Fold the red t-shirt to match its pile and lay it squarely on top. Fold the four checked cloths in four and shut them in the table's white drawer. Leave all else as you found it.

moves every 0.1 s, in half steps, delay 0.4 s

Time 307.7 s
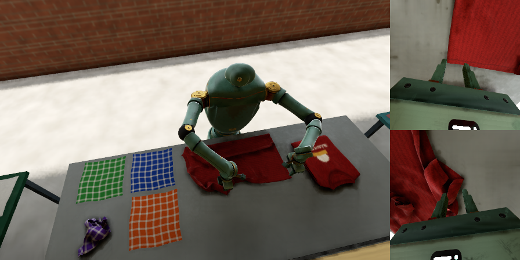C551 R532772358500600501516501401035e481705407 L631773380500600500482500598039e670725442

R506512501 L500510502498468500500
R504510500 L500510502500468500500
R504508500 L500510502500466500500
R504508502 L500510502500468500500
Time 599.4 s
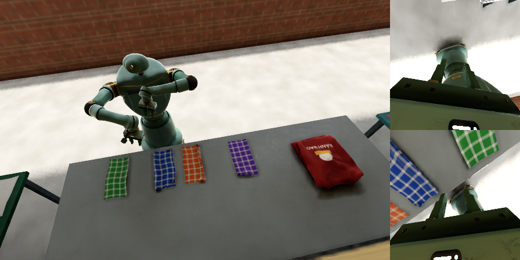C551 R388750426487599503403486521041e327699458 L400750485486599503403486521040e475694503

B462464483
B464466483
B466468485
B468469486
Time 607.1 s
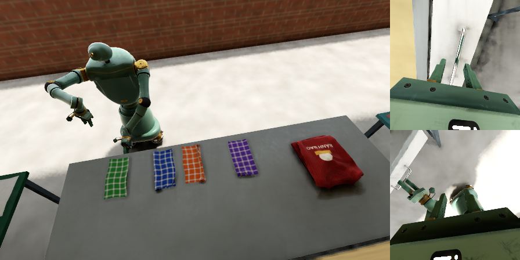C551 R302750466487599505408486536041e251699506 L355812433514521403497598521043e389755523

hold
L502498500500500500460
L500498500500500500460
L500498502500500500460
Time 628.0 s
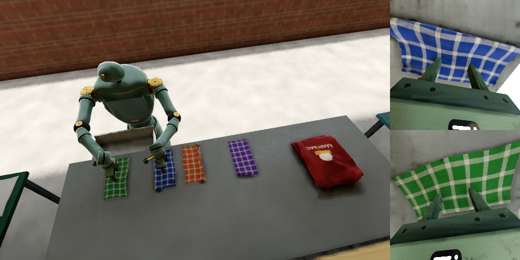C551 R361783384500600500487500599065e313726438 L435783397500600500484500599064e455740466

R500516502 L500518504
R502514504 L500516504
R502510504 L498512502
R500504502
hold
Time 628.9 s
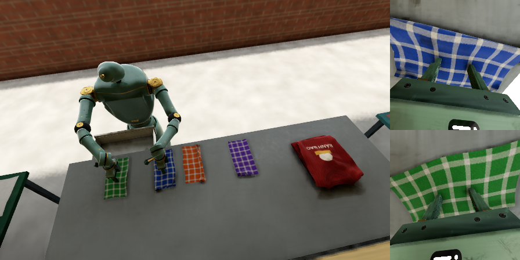C551 R361788384500600500487500599065e313728438 L435788398500600500484500599064e455743467

R500506502 L500504502
R500504500 L500506502
R500504500500500500490 L500506500500500500490
R500506500500500500490 L500506500500500500490
L500506500500500500494
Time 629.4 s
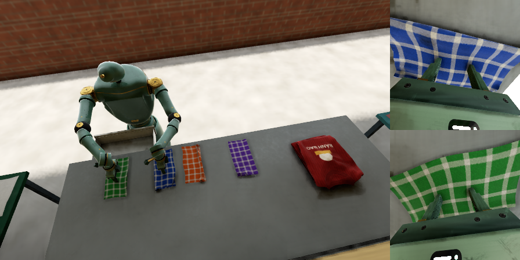C551 R361788384500600500487500599065e313729438 L435789398500600500484500599064e455743467

R500506500498500500503 L500506502500500500503
R500506500498500500496 L500506502500500500494
R500506500500500500500
hold
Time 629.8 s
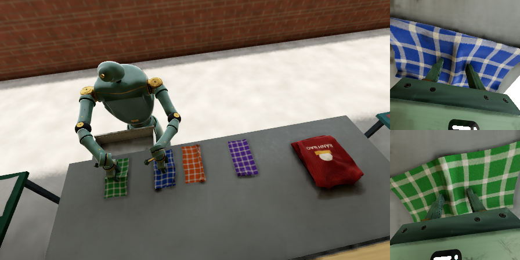C551 R361788384500600500487500599055e314729438 L435789398500600500484500599056e455743467

R500504500
R500504500498500500492 L500506500500500500493
R500506498
hold
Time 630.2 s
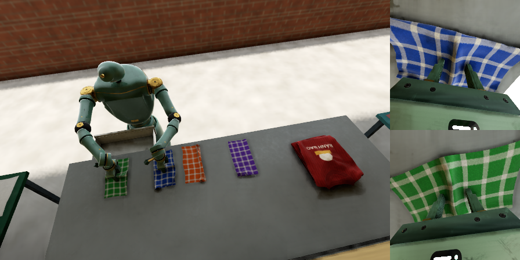C551 R361788384500600500487500599051e313729438 L435789398500600500484500599050e455744467

hold
R500506500500500500494 L502506500500500500494
hold
hold
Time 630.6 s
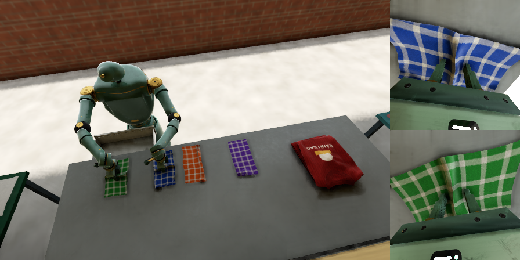C551 R361788384500600500487500599043e313729438 L435789398500600500484500599043e455744467

hold
R498506498500500502493 L500508500500500498493
hold
L500506500
hold
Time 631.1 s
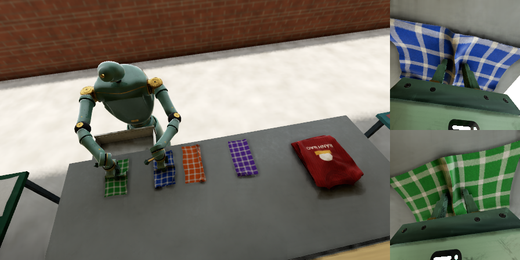C551 R361788385501600500487500599037e313729438 L435789398499600500484500599037e455744467

R500506500498500500494 L502506500500500500493
hold
R500506500500500500500
hold
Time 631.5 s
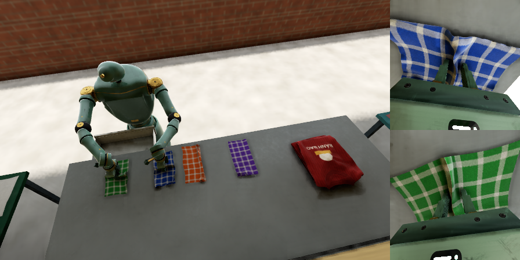C551 R361788384500600500487500599030e314729438 L435789398500600500484500599030e455743467

R500506500500500500493 L500508500500500500494
hold
L500506502
hold
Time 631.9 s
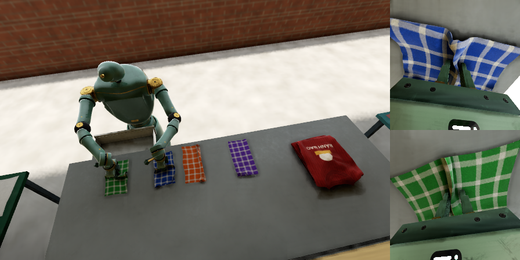C551 R361788384500600500488500599025e313729438 L435789398500600500484500599024e455744467

R500508498500500500494 L500506500502500500493
L500508500
R498506500
L500506502
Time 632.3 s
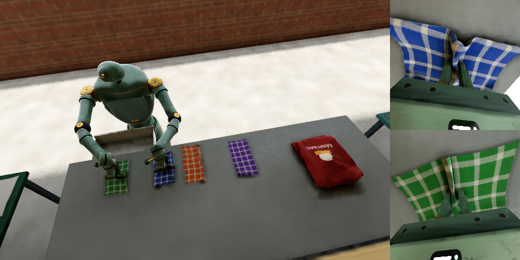C551 R361788385500600500488500599018e313729438 L435789398500600499484501599018e455744467

R500506498500500500495 L500506502500500500496
hold
hold
R500506500500500502503 L500508500
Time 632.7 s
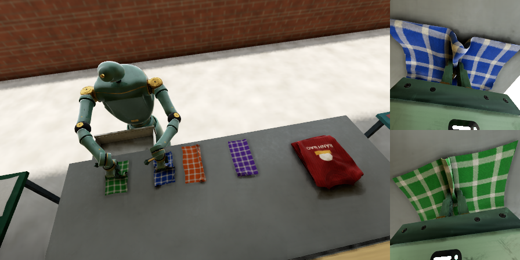C551 R361788385500600500488500599012e313729438 L435789398500600500484500599012e455743467

R500508500500500502495
R500506500
hold
hold
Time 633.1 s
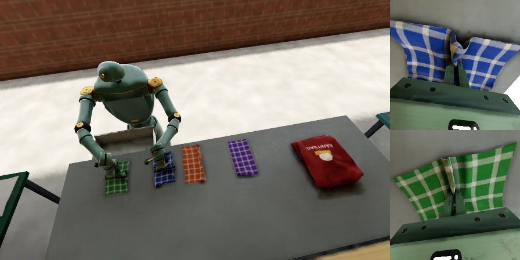C551 R361788384500600500488500599006e313729438 L435789398500600499484501599007e455744467

L502506502
hold
hold
L500506500
hold
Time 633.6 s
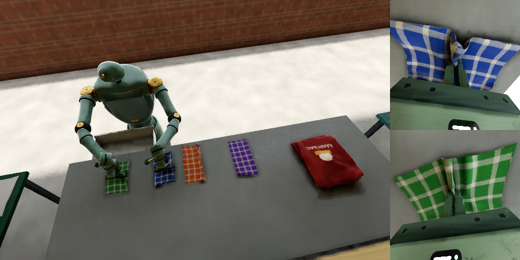C551 R361788384500600500488500599004e313729438 L435789398500600500484500599007e455744467

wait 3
L500508500
hold
hold
R500508500 L500506502
hold
hold
R500506500 L500508500
hold
hold
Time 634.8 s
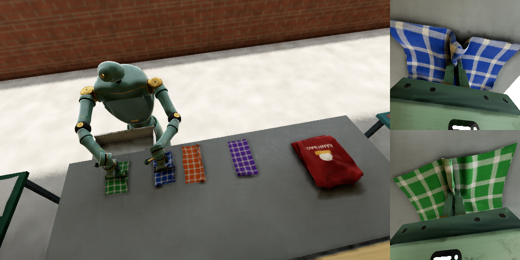C551 R361788384500600500488500599004e313729438 L435789398500600499484501599007e455744467

L502506500
hold
hold
hold
hold
L500508502
hold
hold
L500506500
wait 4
L500508502
hold
hold
L500506500
hold
hold
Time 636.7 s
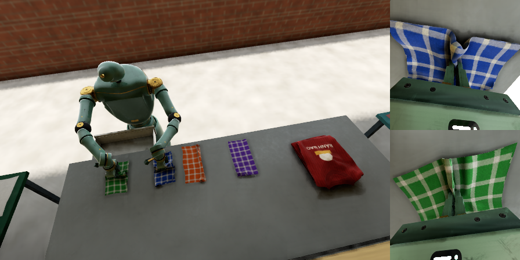C551 R361788384500600500488500599004e313729438 L435789398500600500484500599007e455744467

L500508502
hold
hold
L500506500
hold
hold
hold
L500508502
hold
hold
L500506500
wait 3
L500508502
hold
hold
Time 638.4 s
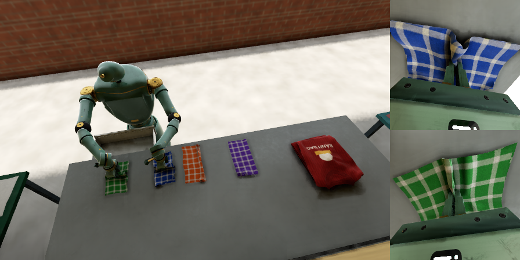C551 R361788384500600500488500599004e313729438 L435789398500600499484501599007e455743467

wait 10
L500500500500500500500
hold
L500502500500500500495
L500502500
hold
L500500500
hold
hold
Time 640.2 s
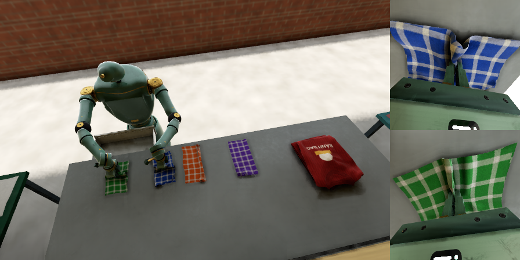C551 R361788384500600500488500599004e313729438 L435789398500600499485501599003e455744467

hold
L500500500500500500510
L500500500500500500509
hold
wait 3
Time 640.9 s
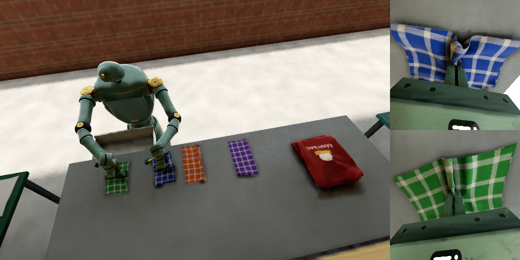C551 R361788384500600500488500599004e313729438 L435789398500600499485501599013e455743467

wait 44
L500500500500500500494
L500500500500500500494
L500500500500500500495
hold
hold
hold
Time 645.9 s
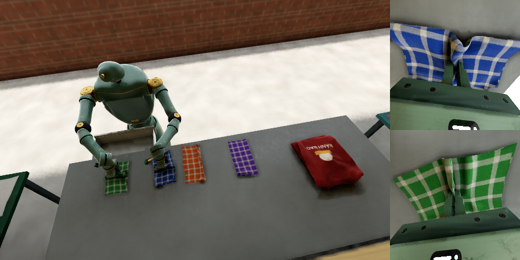C551 R361788384500600500488500599004e313729438 L435788398500600499485501599004e455743467

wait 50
L500502500
L500502500502498500500
hold
hold
hold
R500498500 L500496500
R500486500 L502488500
R500470500 L502472500
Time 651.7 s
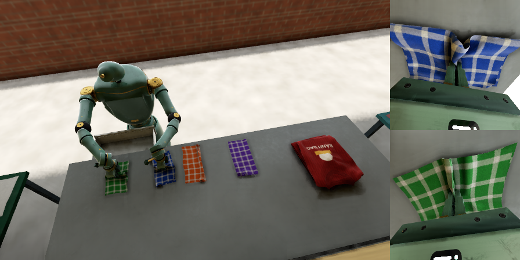C551 R361788384500600500488500599004e313729438 L435789398500600500484500599004e455743467

R498454502 L502456502
R498450502 L500450502
R498450502 L500452502
R500452502 L500452500
R498452502 L500450500
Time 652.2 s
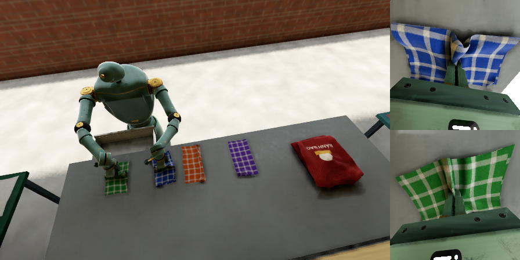C551 R361784384500600500488500599004e313726438 L436785397500600500484500599004e455740467

R498452502 L498450504
R498452504 L497450506
R497450508 L497450506
R495452509 L497452508
